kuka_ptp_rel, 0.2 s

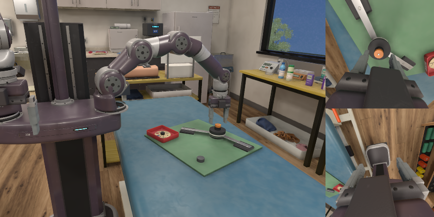R joints -22 -6 23 108 0 55 22, 341 -74 277, 0 0 -100, 0 -100 0, 94. L joints 94 47 20 63 1 49 -108, 24 699 94, 1 2 -100, -22 -97 -2, 61. Torso joints 602. Base. Camera 943 119 518, -90 29 -33, 30 95 1

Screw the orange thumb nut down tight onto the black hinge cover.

L: PTP_REL {A1 -0.09, A2 -7.89, A3 2.57, A4 7.27, A5 -0.36, A6 -1.61, A7 9.42}
L: GRIP(68.5)
